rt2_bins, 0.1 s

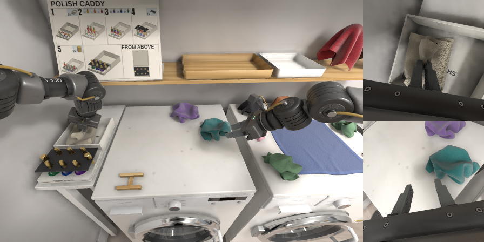R 543 -222 138, 42 54 -73, 78 -62 0, 46. L 664 427 66, 21 53 -82, 11 -85 -52, 7. Base. Head -3 41. Camera 134 -4 558, 75 -4 -66, -5 -100 0

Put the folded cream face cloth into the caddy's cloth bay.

0 128 128 128 128 128 128 149 128 127 125 128 128 129 244 128 128 128 128 128
